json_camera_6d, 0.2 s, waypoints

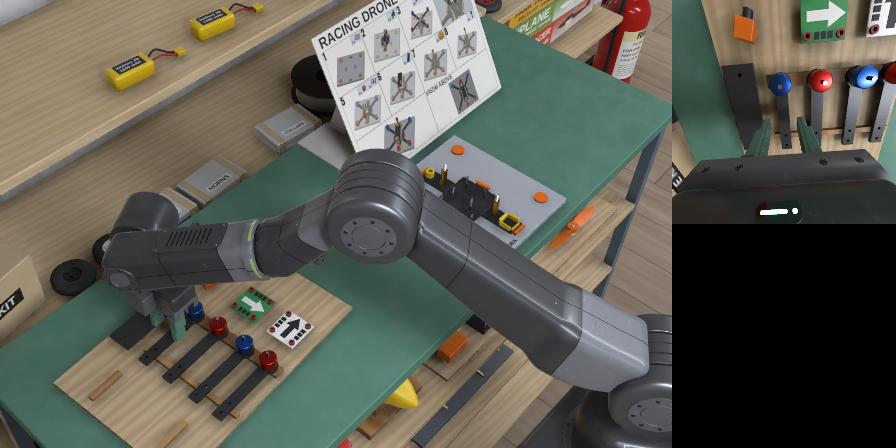R -261 156 1354, -1 69 73, 79 45 -42, 36. Base. Camera 2004, 1 -69 -73
{"arm": {"position": [-0.261, 0.156, 1.354], "rotation": [0.616, -0.569, 0.544, 0.787, 0.450, -0.421], "gripper": 0.036}, "base": [0.000, 0.000, 0.000]}

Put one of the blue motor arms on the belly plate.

{"arm": {"position": [-0.260, 0.170, 1.367], "rotation": [0.616, -0.568, 0.546, 0.787, 0.452, -0.419], "gripper": 0.029}, "base": [0.000, 0.000, 0.000]}
